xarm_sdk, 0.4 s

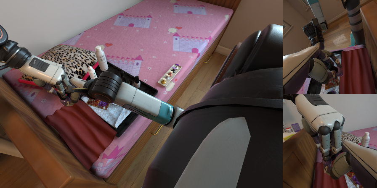R 513 -113 191, 36 63 -69, 89 -46 4, 22, tips 15 29 121, 25 67 123, 6 65 122, -8 28 64, -17 31 57. L 513 -109 236, 6 3 -100, 83 56 7, 12, tips 15 -32 122, 24 -60 122, 7 -59 123, -8 -28 67, -17 -30 58. Camera 117 -59 614, 36 -47 -81, -79 -61 0
right.set_servo_cartesian([512.9, -112.8, 191.0, 176.4, -46.5, 65.1])
right.set_gripper_position(203)
right.move_thumb(15.1, 28.9, 121.3)
right.move_index(24.8, 67.5, 122.9)
right.move_middle(5.8, 64.8, 122.4)
right.move_ring(-7.7, 28.3, 64.0)
right.move_little(-17.0, 31.0, 56.6)
left.set_servo_cartesian([513.2, -108.8, 236.1, 176.3, 0.8, 124.2])
left.set_gripper_position(112)
left.move_thumb(14.9, -32.4, 121.8)
left.move_index(23.7, -60.3, 122.4)
left.move_middle(6.5, -59.0, 123.1)
left.move_ring(-7.9, -28.3, 66.7)
left.move_little(-16.6, -30.4, 58.0)

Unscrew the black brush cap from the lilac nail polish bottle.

right.set_servo_cartesian([512.8, -112.7, 191.1, 176.3, -46.5, 65.1])
right.set_gripper_position(73)
right.move_thumb(15.7, 35.4, 119.3)
right.move_index(23.8, 63.0, 121.9)
right.move_middle(5.8, 62.8, 121.4)
right.move_little(-16.5, 31.0, 57.5)
left.set_servo_cartesian([513.6, -108.7, 235.7, 176.2, 0.8, 124.3])
left.set_gripper_position(0)
left.move_thumb(17.4, -52.8, 113.4)
left.move_index(22.4, -51.7, 120.5)
left.move_middle(5.5, -46.9, 117.1)
left.move_ring(-8.0, -28.3, 64.1)
left.move_little(-16.4, -31.0, 57.6)
